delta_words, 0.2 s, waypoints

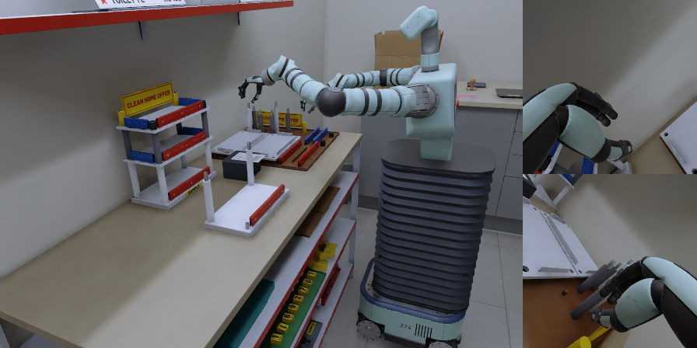R 198 498 1874, -41 91 -3, -91 -41 -6, 17, tips 13 25 104, 18 54 105, 3 54 105. L -68 353 1554, -37 91 17, 82 41 -40, 32, tips 13 -17 105, 17 -61 105, 3 -62 106. Base. Camera 1507, -2 40 91, 100 5 0

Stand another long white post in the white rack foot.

R right 0 open 1t500500500i500500500m500500500 L right 0 close 1t500500500i500500500m500499500 B509444500
